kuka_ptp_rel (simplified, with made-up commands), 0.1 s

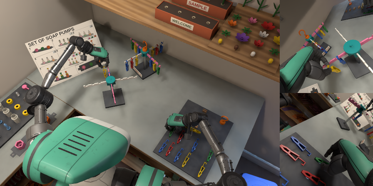R joints 93 69 -90 104 117 -60 -61, 476 -210 47, 0 1 -100, 8 100 1, 9, tips 15 30 124, 15 65 125, 6 43 74, -10 40 66, -21 40 59. L joints 95 43 -61 61 99 -80 -40, 657 259 197, -1 -3 -100, -57 82 -2, 0, tips 15 -36 124, 16 -58 125, 7 -45 62, -10 -43 56, -22 -41 51. Torso joints 178. Base. Camera -103 -246 1181, 54 20 -82, 35 -94 0

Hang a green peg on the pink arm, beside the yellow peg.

R: PTP_REL {A1 -0.45, A2 -0.44, A3 -0.10, A4 -0.47, A5 -0.14, A6 0.39, A7 -0.27}
R: GRIP(9.5)
L: PTP_REL {A1 -0.60, A2 0.44, A3 0.37, A4 0.83, A5 0.21, A6 0.91, A7 -0.05}
L: GRIP(0.6)
